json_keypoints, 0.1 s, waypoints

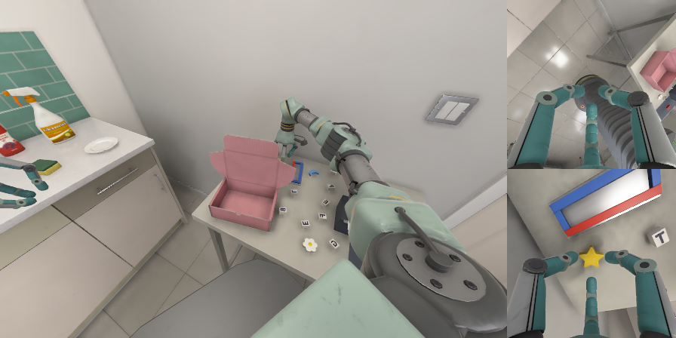R 581 -517 907, 0 0 -100, 24 97 0, 47, tips 0 -32 146, 27 16 146, -27 16 146. L 607 271 1093, 0 -39 -92, 33 -87 37, 25, tips 0 21 147, 18 -10 146, -18 -10 146. Base. Camera 98 -45 1411, 63 -40 -67, -53 -85 0
{"right": {"points": [581.1, -517.4, 1026.7, 572.8, -550.1, 906.8, 588.9, -484.9, 906.7], "thumb": [0.0, -31.6, 146.4], "index": [27.4, 15.9, 146.1], "middle": [-27.4, 15.9, 146.1]}, "left": {"points": [606.9, 316.8, 1204.2, 615.0, 250.9, 1101.7, 600.0, 290.4, 1085.2], "thumb": [0.0, 20.9, 146.8], "index": [17.9, -10.1, 146.1], "middle": [-17.9, -10.1, 146.1]}, "base": [0.0, 0.0, 0.000]}

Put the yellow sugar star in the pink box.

{"right": {"points": [580.8, -519.7, 993.5, 572.6, -550.8, 873.2, 589.0, -485.7, 873.9], "thumb": [0.0, -31.7, 146.5], "index": [27.6, 16.2, 146.2], "middle": [-27.6, 16.2, 146.2]}, "left": {"points": [606.5, 316.7, 1203.8, 614.6, 250.6, 1101.4, 599.5, 290.4, 1084.7], "thumb": [0.0, 21.0, 146.2], "index": [18.2, -10.2, 146.2], "middle": [-18.3, -10.2, 146.2]}, "base": [0.0, -0.3, 0.001]}
